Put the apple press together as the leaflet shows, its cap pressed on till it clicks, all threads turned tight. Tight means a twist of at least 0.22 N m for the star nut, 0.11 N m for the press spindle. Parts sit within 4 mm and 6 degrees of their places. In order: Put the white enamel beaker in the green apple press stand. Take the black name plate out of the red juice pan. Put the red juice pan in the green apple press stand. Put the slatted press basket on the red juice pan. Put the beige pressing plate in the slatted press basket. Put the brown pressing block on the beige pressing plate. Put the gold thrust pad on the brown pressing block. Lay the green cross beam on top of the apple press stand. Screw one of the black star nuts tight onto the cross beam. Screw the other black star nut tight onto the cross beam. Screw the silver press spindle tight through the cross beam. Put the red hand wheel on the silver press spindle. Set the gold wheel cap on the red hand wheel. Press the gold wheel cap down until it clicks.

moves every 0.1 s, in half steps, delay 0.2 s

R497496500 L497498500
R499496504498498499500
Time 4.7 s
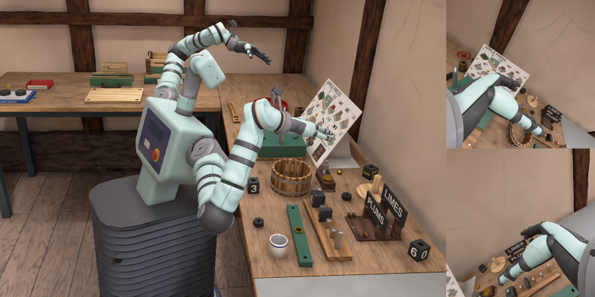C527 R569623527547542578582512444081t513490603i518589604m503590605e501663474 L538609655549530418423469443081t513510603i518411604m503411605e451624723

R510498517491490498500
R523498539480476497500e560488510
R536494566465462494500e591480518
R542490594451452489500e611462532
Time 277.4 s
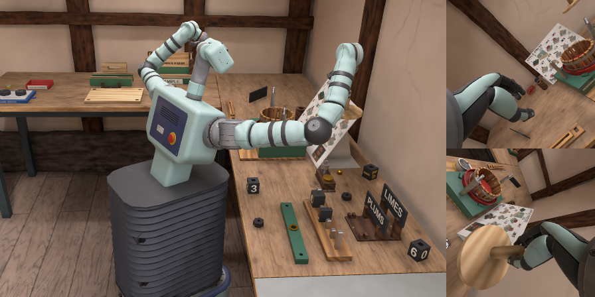C527 R617631628534594502494501600019t513520605i519552605m504551605e580639559 L499641762534594501406534498032t513483605i518438606m503438605e409656751

R419498572502484501500
R419498572502484501500
R419498572502484501500
R419496572502482501500
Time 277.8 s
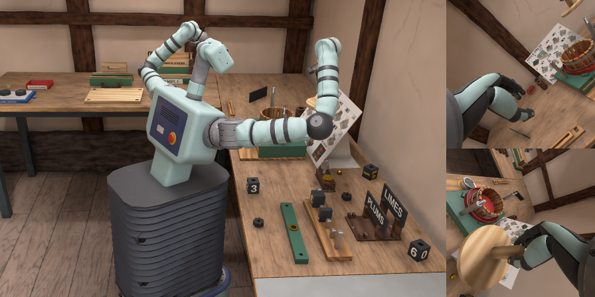C527 R597631646534594506481501598019t513520605i519552605m504551605e583638570 L499641762534594501406534498032t513483605i518438606m503438605e409656751

R419498572502482501500
R419498572502484501500
R420498570502484501500
R420498570502484501500
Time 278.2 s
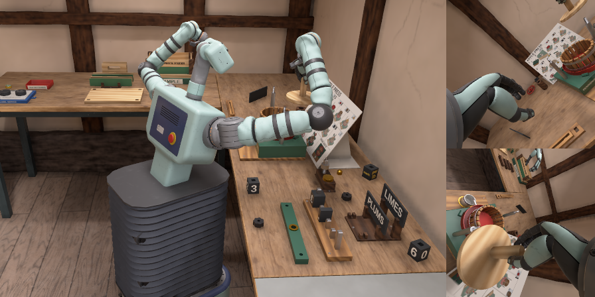C527 R579631662533594510469501595019t513520605i519552605m504551605e585634584 L499641763534594501406534498032t513483605i518438606m503438605e409656751

R420496570502484501500
R420496570502484501500
R420498570502484501500e484500588
R420498570502484501500
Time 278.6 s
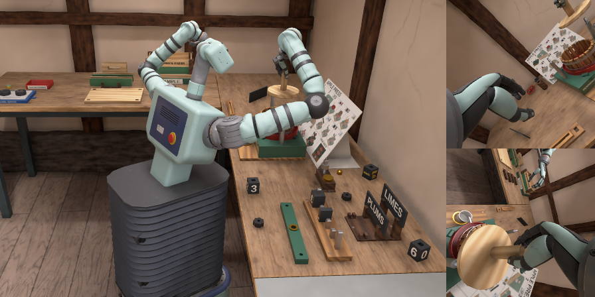C527 R564631677532594513459501591019t513520605i519552605m504551605e584632597 L499641763534594501406534498032t513483605i518438606m503438605e409656751

R423496570502484501500
R426496567502484501500
R435496557502486501500m500492496
R451498543503490500500
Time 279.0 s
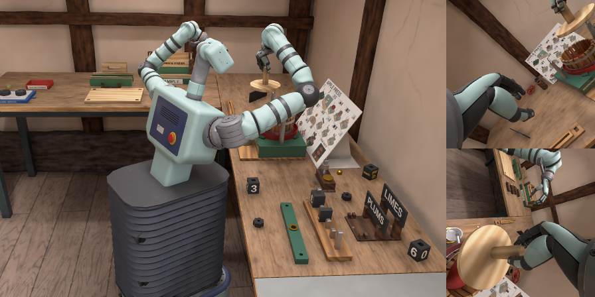C527 R544631695529594517447501585019t513520605i519552605m504551605e576629620 L499641763534594501406534498032t513483605i518438606m503438605e409656751

R469498525503494500500
R488496506
hold
R501496496502500501500
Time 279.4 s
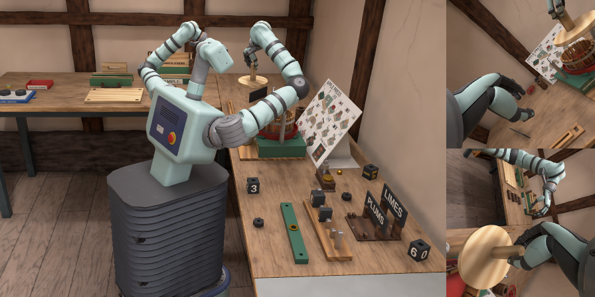C527 R535631704528594519442501581019t513520605i518552605m503550605e572628627 L499641763534594501406534498032t513483605i518438606m503438605e409656751

hold
B500502497
B501507490
B502514479
